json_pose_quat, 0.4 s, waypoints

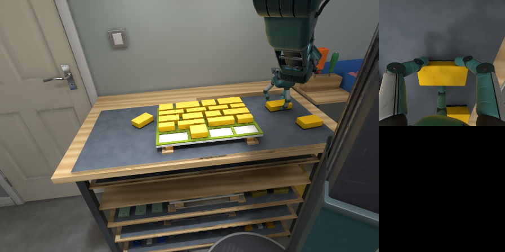R 123 -527 923, 8 -9 -99, -98 -20 -6, 69, tips 0 -41 153, 34 20 153, -41 24 153. Base. Camera 12 450 1404, 45 -70 -55, -86 -50 -5
{"arm": {"position": [0.123, -0.527, 0.923], "rotation": [0.008, 0.774, -0.631, 0.059], "gripper": 0.069, "thumb": [0.000, -0.041, 0.153], "index": [0.034, 0.020, 0.153], "middle": [-0.041, 0.024, 0.153]}, "base": [0.000, 0.000, 0.000]}

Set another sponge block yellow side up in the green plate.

{"arm": {"position": [0.147, -0.490, 0.978], "rotation": [0.010, 0.764, -0.642, 0.064], "gripper": 0.053, "thumb": [0.000, -0.038, 0.151], "index": [0.030, 0.018, 0.151], "middle": [-0.030, 0.017, 0.151]}}
